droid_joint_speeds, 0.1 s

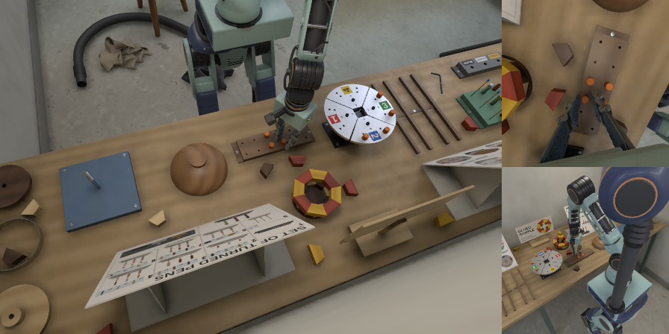R joints -24 35 -26 121 30 31 36, 438 11 862, 0 0 -100, -87 -50 0, 28. Torso joints 376. Base. Camera 855 -318 1662, -40 22 -89, 34 94 8

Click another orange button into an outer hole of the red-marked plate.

[0.02, 0.01, 0.00, -0.02, 0.00, 0.01, -0.01, 1.00, 0.000, 0.000, 0.000, 0.00]
